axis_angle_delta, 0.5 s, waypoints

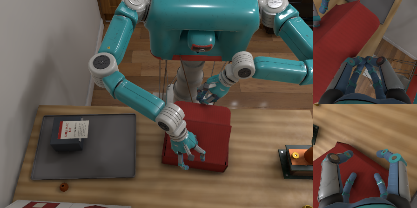R 584 -43 949, 23 38 -90, -33 -83 -44, 73, tips 0 -43 123, 43 0 123, 0 43 123, -40 0 123. L 375 -2 996, 10 -52 -85, -22 -84 49, 7, tips 0 10 123, 6 0 121, 0 -10 124, -10 0 123. Base. Camera 944 -151 1899, -51 -2 -86, -3 100 0

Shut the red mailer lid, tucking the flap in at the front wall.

right position: -0.1 -0.1 -0.4; rotation: -0.70 0.33 0.63 0.4; gripper: 7.4; thumb: 0.0 0.0 0.0; middle: 0.0 0.0 0.0; ring: -0.7 0.0 0.1
left position: 0.8 -0.1 -3.5; rotation: -0.11 -0.99 0.09 6.9; gripper: 0.6; thumb: 0.0 0.0 0.0; index: 0.9 0.0 0.3; middle: 0.0 0.0 0.0; ring: -0.1 0.0 0.0
base: 0.0 0.0 0.0
